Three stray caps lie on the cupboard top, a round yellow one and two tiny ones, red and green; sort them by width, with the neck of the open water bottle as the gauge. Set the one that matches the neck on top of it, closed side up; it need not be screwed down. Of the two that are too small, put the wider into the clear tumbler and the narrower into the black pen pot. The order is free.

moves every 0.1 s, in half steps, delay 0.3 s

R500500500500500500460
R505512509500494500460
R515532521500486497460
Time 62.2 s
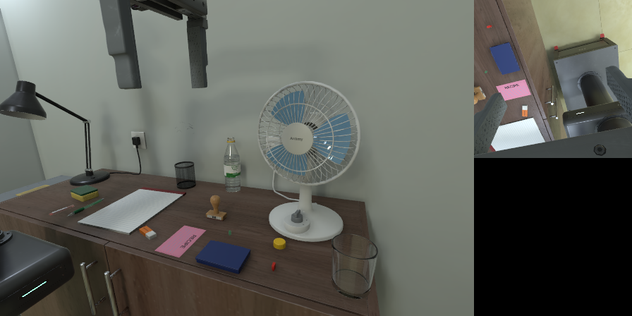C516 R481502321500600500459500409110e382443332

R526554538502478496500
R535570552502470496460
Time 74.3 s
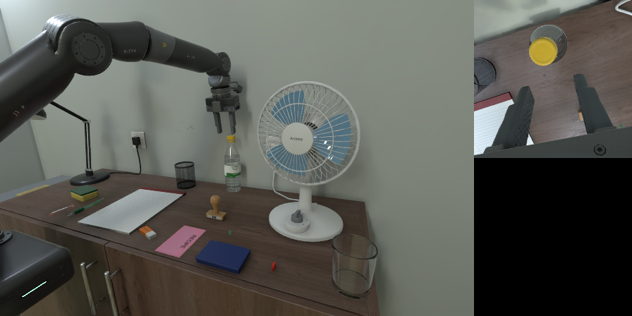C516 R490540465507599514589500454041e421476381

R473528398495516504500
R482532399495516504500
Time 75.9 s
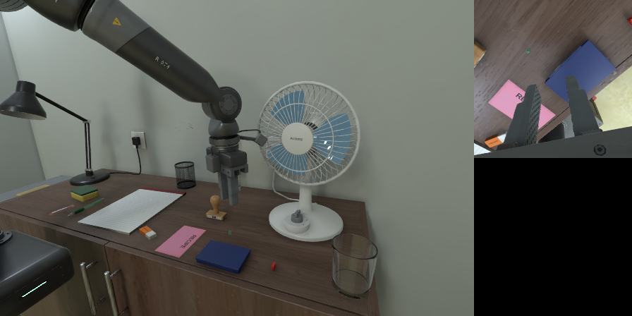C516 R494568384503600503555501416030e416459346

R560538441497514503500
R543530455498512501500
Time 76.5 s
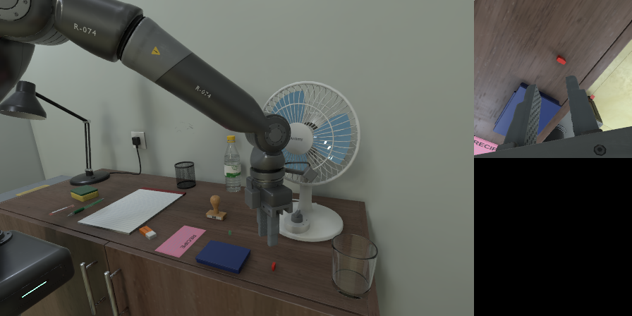C516 R514581363500600500539500408030e431473341

R498500501
hold
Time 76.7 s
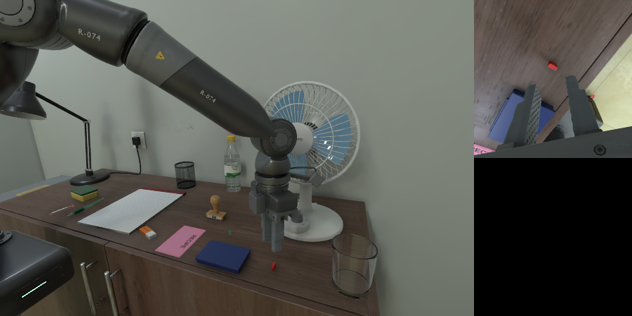C516 R516583360499600499536500407030e433474341

hold
hold
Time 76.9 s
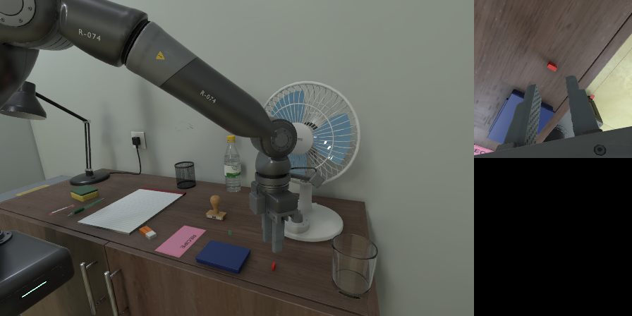C516 R516583360499600499536500407030e433474341

R497500500
hold
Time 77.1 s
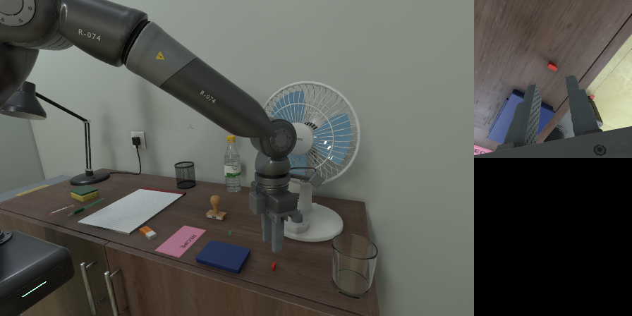C516 R516583360499600499537500407030e433474341

hold
R500500500500504500495
R503508500500516500500
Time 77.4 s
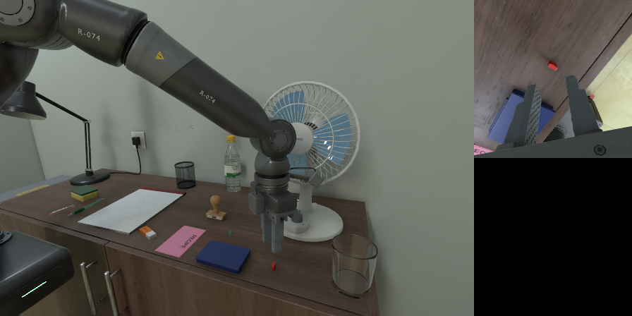C516 R516583360499600499537500407030e433474341

R503516500500528500500
R503520500499534498500
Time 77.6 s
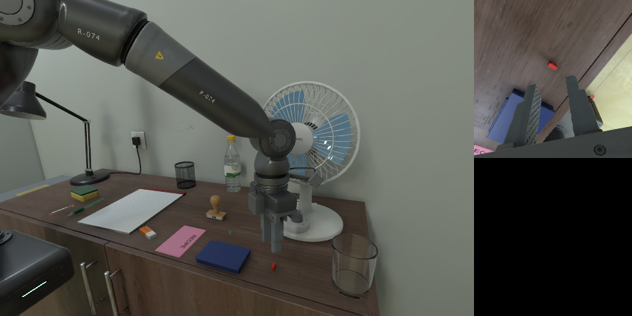C516 R516583360499600499536500407030e432474341

R504518502500536497500
R503520500502538499500
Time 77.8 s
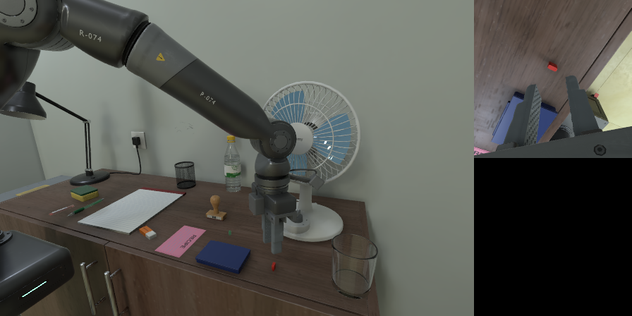C516 R516585360499600499529500404030e433474341

R502520499500538500500
R500520500500536500500
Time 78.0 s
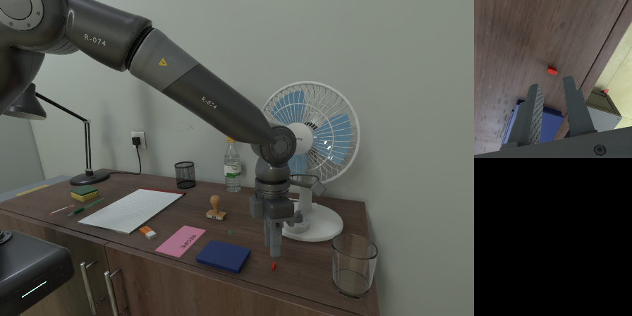C516 R517587360500600499516499401025e433475343

R501520502500536500500
R502520499500536500500
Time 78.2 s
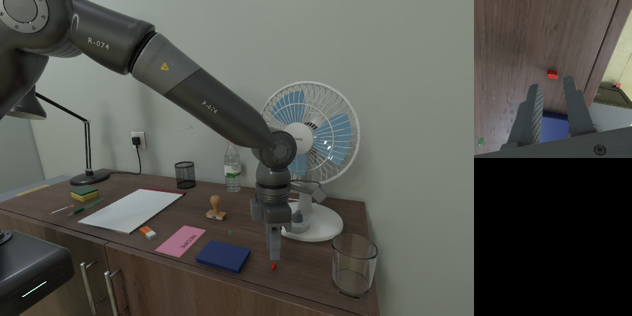C516 R517589360500600500501500400025e434476344

R501520502500532500500
R499522498500522500500
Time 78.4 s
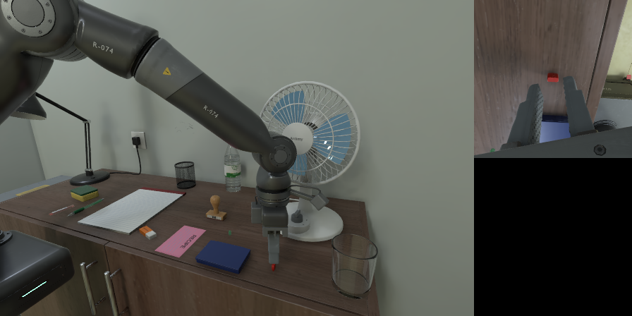C516 R517591360500600500488500401025e435477346

R499524498
R500516500
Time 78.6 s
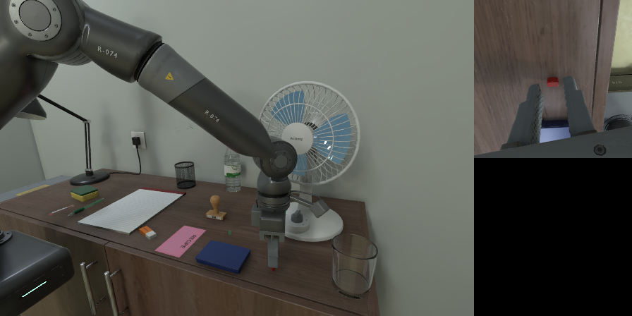C516 R517593360500600500475499403025e436478347

hold
hold
